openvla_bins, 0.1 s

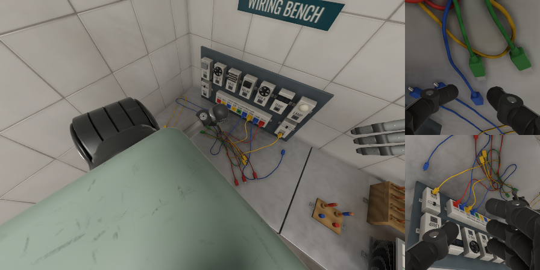R 392 11 317, -25 17 95, -96 7 -26, 27, tips 0 -23 145, 23 21 146, 0 21 146, -23 21 146. L 44 -71 830, -15 13 98, -91 36 -18, 28, tips 0 24 145, 23 -100 132, 0 -22 146, -23 -99 132. Base. Camera 1572, 0 -54 -84

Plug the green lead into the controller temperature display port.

128 128 128 128 128 128 54 128 128 128 128 128 128 128 128 128 128 128 128 128 129 133 130 129 130 55 128 128 128 128 128 128 128 128 128 128 128 128 128 128 128
